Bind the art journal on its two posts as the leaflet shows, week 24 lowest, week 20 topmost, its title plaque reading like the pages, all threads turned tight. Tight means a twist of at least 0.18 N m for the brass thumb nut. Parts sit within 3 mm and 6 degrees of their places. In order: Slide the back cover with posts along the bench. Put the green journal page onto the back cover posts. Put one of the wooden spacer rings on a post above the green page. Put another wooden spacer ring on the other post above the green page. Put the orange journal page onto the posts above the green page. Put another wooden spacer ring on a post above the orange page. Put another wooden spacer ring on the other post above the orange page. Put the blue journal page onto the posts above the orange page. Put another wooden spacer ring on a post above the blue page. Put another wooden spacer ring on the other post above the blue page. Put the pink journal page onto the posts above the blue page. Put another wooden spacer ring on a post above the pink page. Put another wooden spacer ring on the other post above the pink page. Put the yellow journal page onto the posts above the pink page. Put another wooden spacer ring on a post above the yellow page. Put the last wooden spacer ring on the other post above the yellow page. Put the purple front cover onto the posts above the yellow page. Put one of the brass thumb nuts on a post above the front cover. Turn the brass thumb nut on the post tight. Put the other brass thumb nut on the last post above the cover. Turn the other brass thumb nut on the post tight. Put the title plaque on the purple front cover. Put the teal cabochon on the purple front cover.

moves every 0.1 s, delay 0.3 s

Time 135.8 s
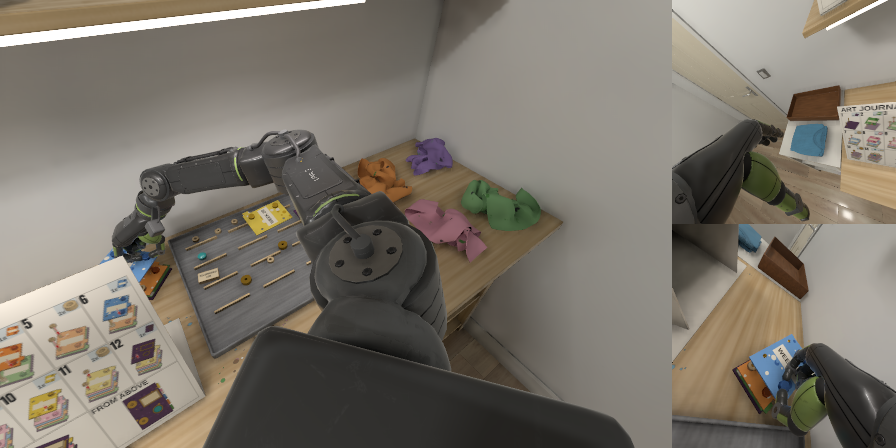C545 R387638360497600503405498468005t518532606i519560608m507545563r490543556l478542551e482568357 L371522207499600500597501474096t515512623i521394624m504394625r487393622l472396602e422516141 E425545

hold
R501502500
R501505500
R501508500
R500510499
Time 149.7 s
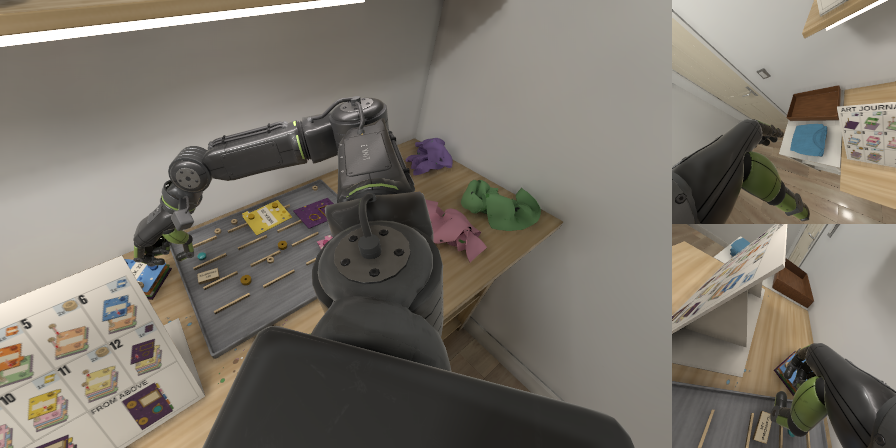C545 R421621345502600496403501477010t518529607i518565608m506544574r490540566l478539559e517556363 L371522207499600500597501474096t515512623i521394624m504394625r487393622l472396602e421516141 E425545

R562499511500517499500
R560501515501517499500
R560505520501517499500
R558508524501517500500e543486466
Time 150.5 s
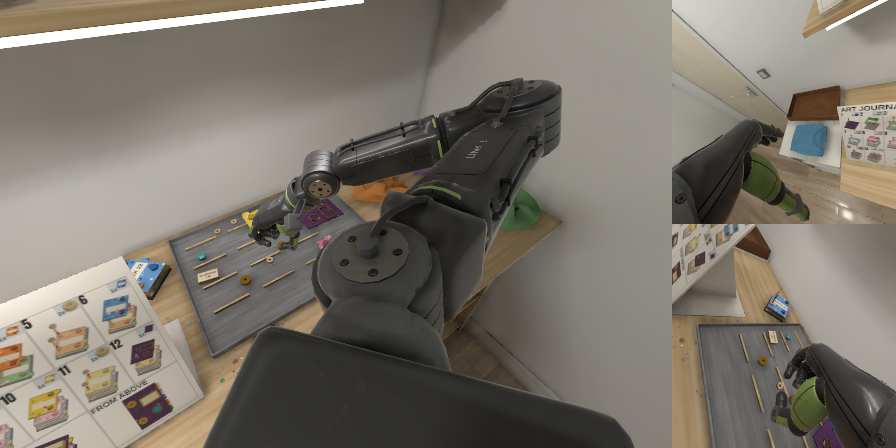C545 R472623360501600498404501528010t518529607i518565608m506544574r490540566l478539559e563544341 L371522207499600500597501474096t515512623i521394624m504394625r487393622l472396602e421516142 E425545

R545518541501516500500e507499491
R543519542501516500500e505503495
R541520542501515500500e501507500
R539521541501514500500e499511504
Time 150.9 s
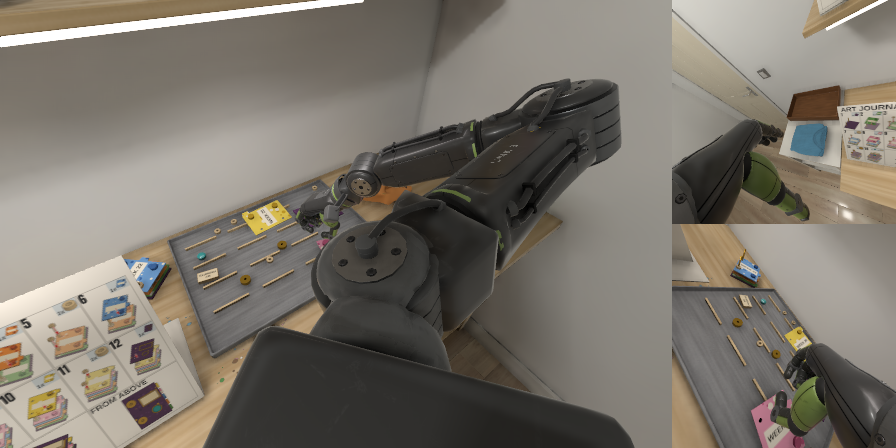C545 R493630376500600498414501551010t518529607i518565608m506544574r490540566l478539559e569541334 L371522207499600500597501474096t515512623i521394624m504394625r487393622l472396602e421516142 E425545

R533521537501513500500e498514505
R527519532501511500500e496517507
R519518523501507499500e497517505
R513514516501505499500
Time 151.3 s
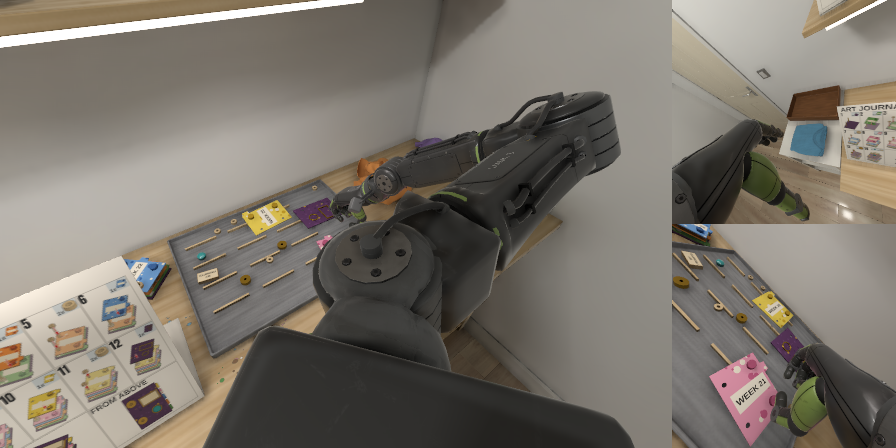C545 R509640394499600499427500568010t518529607i518565608m506544574r490540566l478539559e569546335 L371522207499600500597501474096t515512623i521394624m504394625r487393622l472396602e421516141 E425545

R508511509501503500500
R505506506501502500500
R503502502
hold
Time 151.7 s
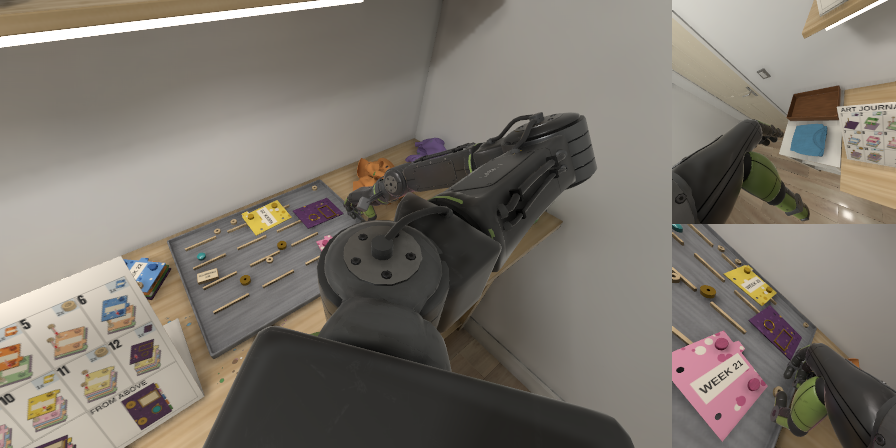C545 R515647402500600500433500574010t518529607i518565608m506544574r490540566l478539559e568553336 L371522207499600500597501474096t515512623i521394624m504394625r487393622l472396602e421516141 E425545

R500499499
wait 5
R500503500
R500508500
R500510500
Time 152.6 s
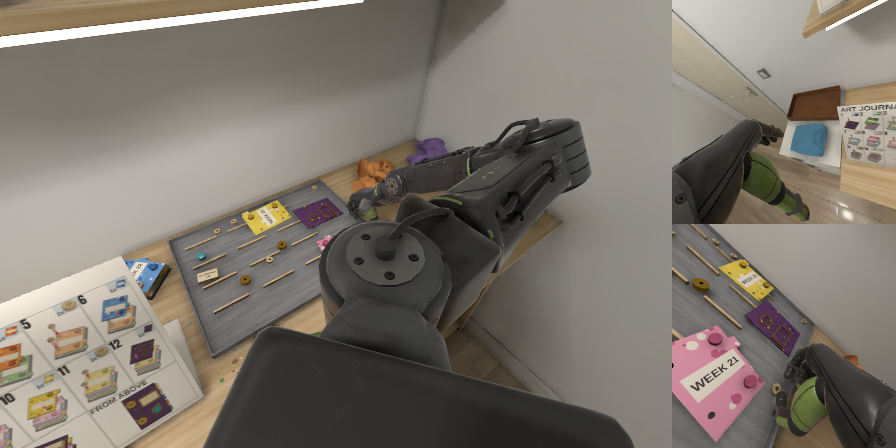C545 R516648403500600500434500575010t518529607i518565608m506544574r490540566l478539559e568554337 L371522207499600500597501474096t515512623i521394624m504394625r487393622l472396602e421516141 E425545

R501509500
R500507499
R500505499
R500502499
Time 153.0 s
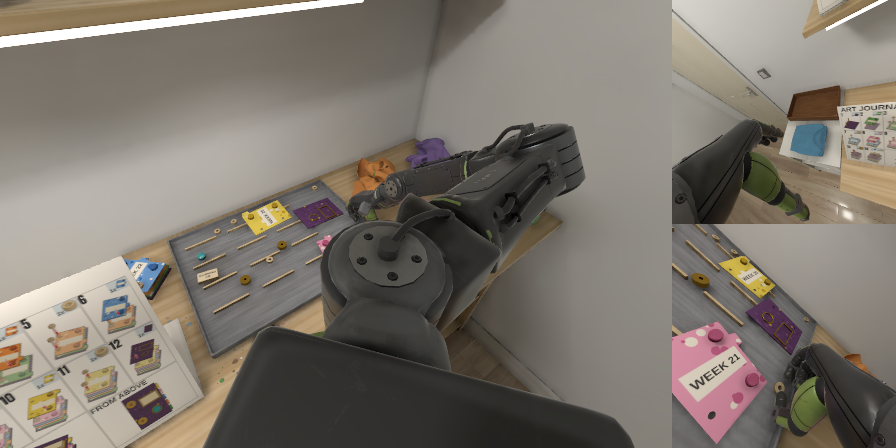C545 R516651403500600500434500575010t518529607i518565608m506544574r490540566l478539559e567557337 L371522207499600500597501474096t515512623i521394624m504394625r487393622l472396602e421516141 E425545

hold
R500500499
hold
Rt500505500i500495500
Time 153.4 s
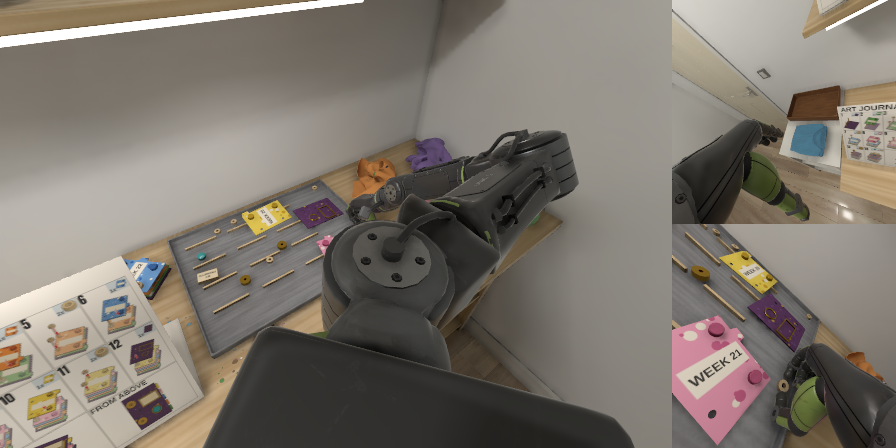C545 R516654403500600500434500575010t518529607i518565608m506544574r490540566l478539559e567558338 L371522207499600500597501474096t515512623i521394624m504394625r487393622l472396602e421516141 E425545

hold
Ri500495500
Rt500498500i500499500
Rt500500498i500498498m500500498r500500499l501500499
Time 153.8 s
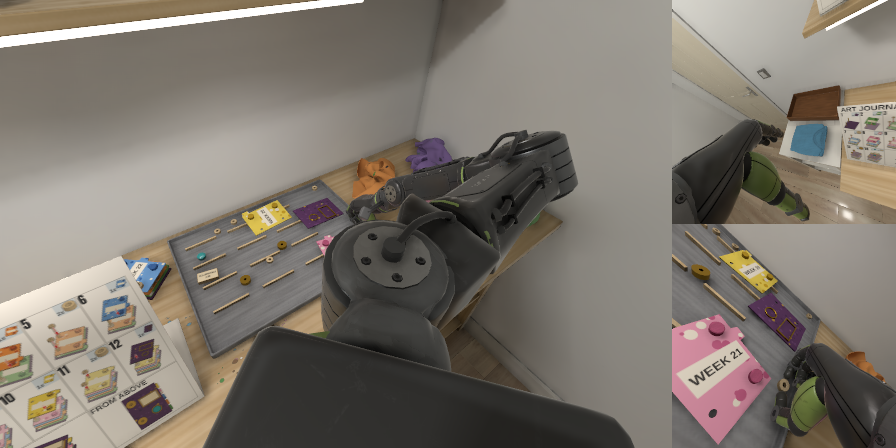C545 R516654403500600500434500575007t518531607i518563608m506544574r490540566l478539559e567558338 L371522207499600500597501474096t515512623i521394624m504394625r487393622l472396602e421516141 E425545

Rt500501498m500500497r500500497l501500497
Rt500503499i500498499m500500497
Rm500500497r500500497
Ri500498500m500500497r500500497l500501498
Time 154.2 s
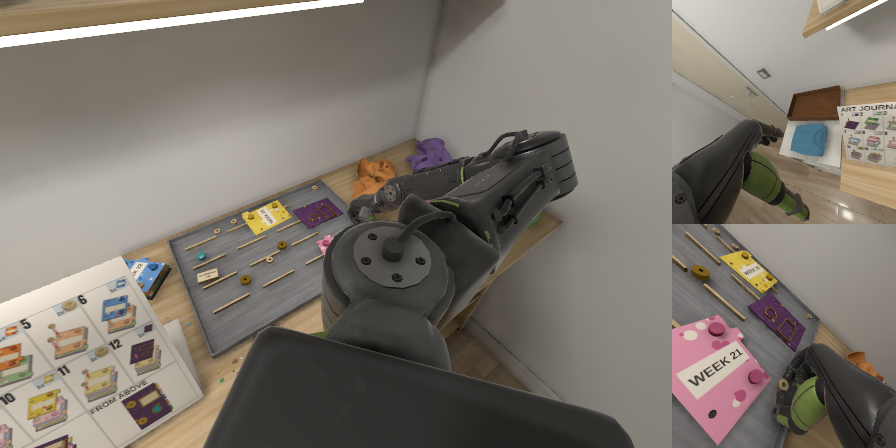C545 R516654403500600500434500575006t518531606i518561607m506544573r490540565l479539559e567558338 L371522207499600500597501474096t515512623i521394624m504394625r487393622l472396602e421516141 E425545

Rt500502499i500497499m500500497
Rr499501498l500501498
R500493499
R500484499
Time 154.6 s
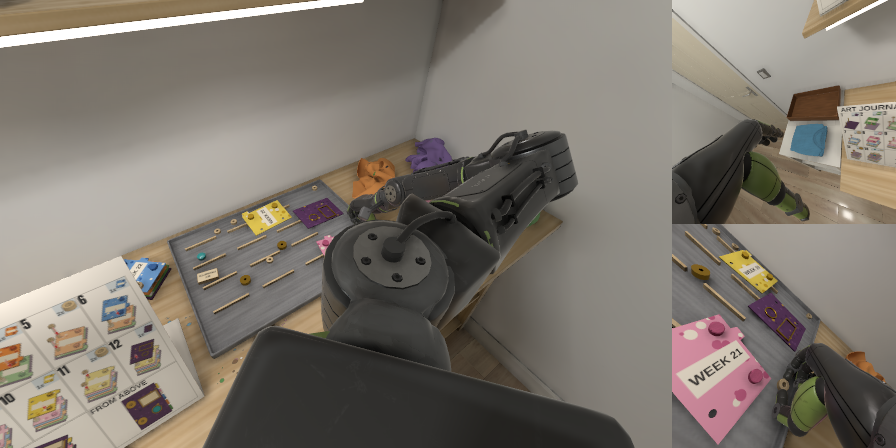C545 R516654403500600500434500575005t518532606i518561608m506544569r491540561l479540556e567558338 L371522207499600500597501474096t515512623i521394624m504394625r487393622l472396602e421516141 E425545

R497476498
R492472496
R482474493500498500500
R468480489500495500500e489478510
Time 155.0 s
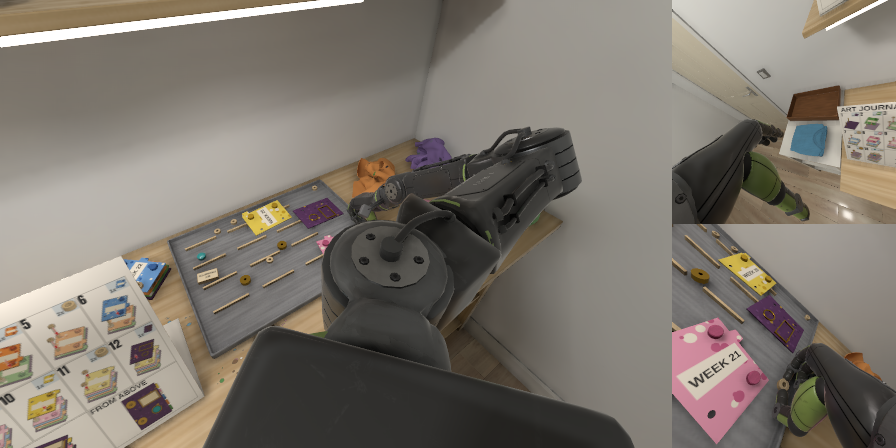C545 R516650403500600500434500575005t518532606i518561608m506544568r490541560l479540554e568554337 L371522207499600500597501474096t515512623i521394624m504394625r487393622l472396602e421516141 E425545

R454487484500494500500e485486514
R444492480500493500500e486503514
R439494479500492500500e487516514
R439494479500492500500e484519516
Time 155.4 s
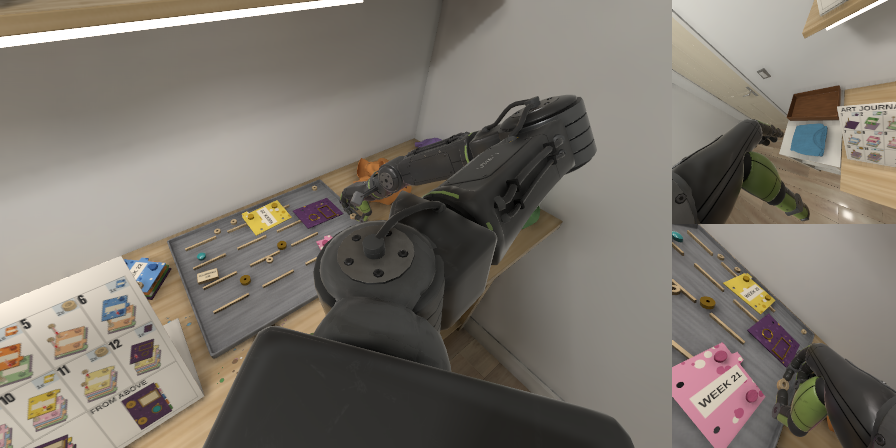C545 R506640400500600500430500572005t518532606i518561608m506544568r490541560l479540554e564545341 L371522207499600500597501474096t515512623i521394624m504394625r487393622l472396602e421516142 E425545

R439494479500492500500e478515519
R439495478500492500500e471511523
R439495478500492500500e465510522
R440494478500492501500
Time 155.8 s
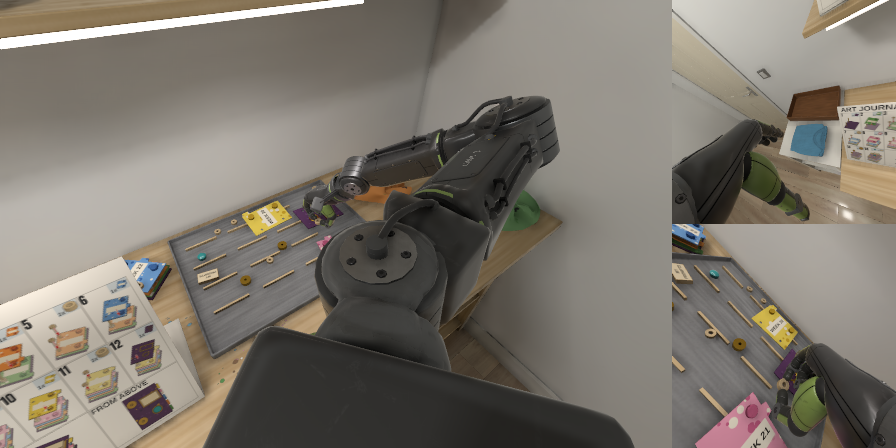C545 R481639391500600500423500563005t518532606i518561608m506544568r490541560l479540554e557552347 L371523207499600500597501474096t515512623i521394624m504394625r487393622l472396602e421517141 E425545

R439494478500492501500
R440494479500492500500
R440494479500492500500
R440494479500492500500
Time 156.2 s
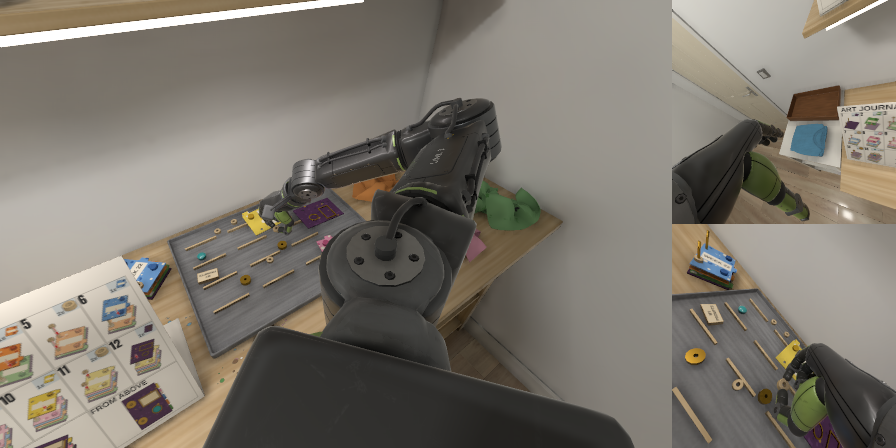C545 R454637381500600500416500554005t518532606i518561608m506544568r490541560l479540554e540555357 L371522207499600500597501474096t515512623i521394624m504394625r487393622l472396602e421516141 E425545

R440494478501491500500
R440494478501492501500e442498507
R440494478500492501500
R440493479500492501500
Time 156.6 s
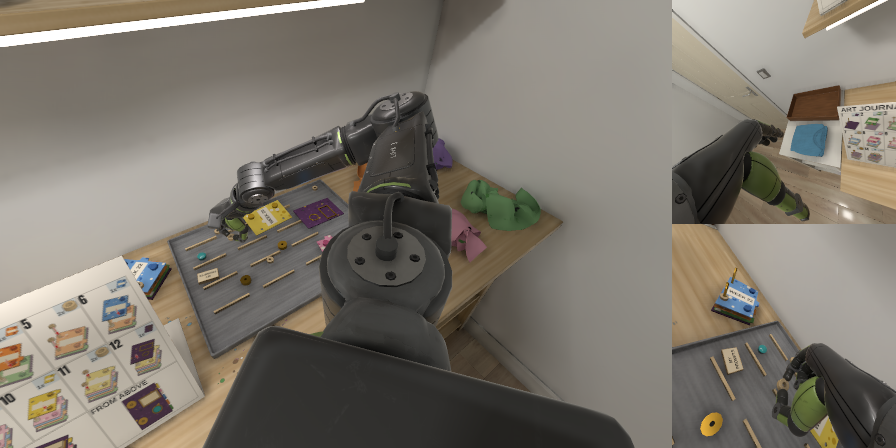C545 R428635372501600499410501543005t518532606i518561608m506544568r490541560l479540554e518555363 L371522207499600500597501474096t515512623i521394624m504394625r487393622l472396602e421516141 E425545

R441496479500492500500
R440497479501492500500
R441498479501492501500
R444499480501492501500
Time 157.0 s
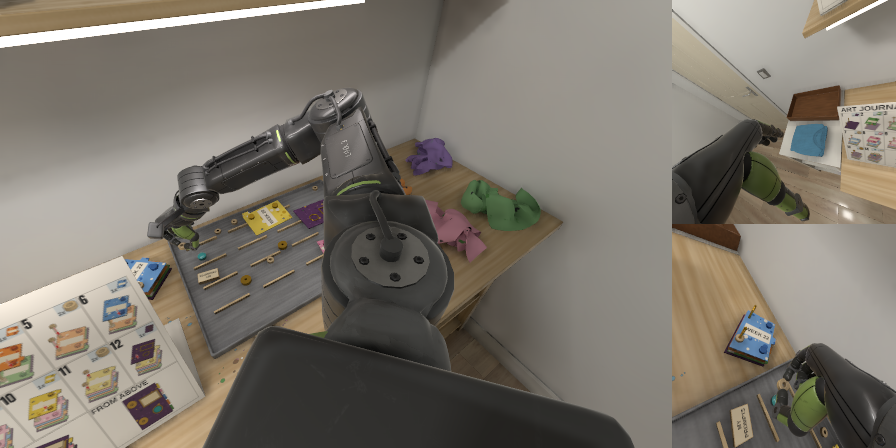C545 R402633363500600499405501532005t518532606i518561608m506544568r490541560l479540554e493555362 L371522207499600500597501474096t515512623i521394624m504394625r487393622l472396602e421516141 E425545

R451499483500494501500e453507477
R461501486500495501500e462508478
R473501491501496501500e471507482
R485502494
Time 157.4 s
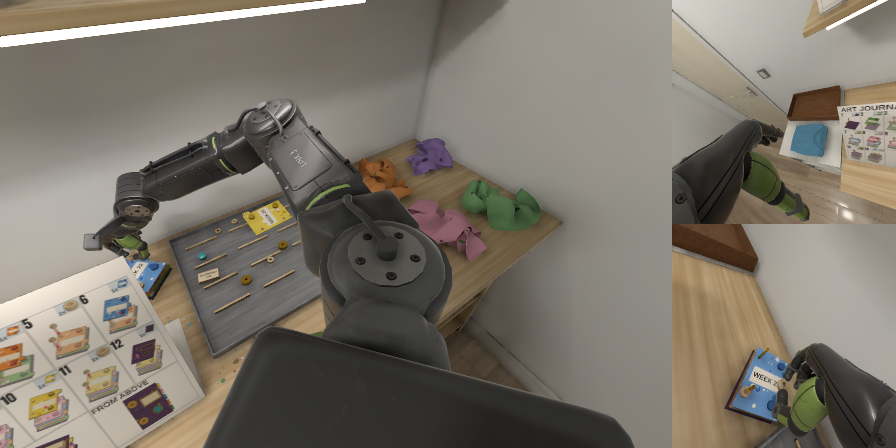C545 R377633354501600500402501520005t518532606i518561608m506544568r490541560l479540554e470557353 L371522207499600500597501474096t515512623i521394624m504394625r487393622l472396602e422516141 E425545

R493501497
hold
hold
hold
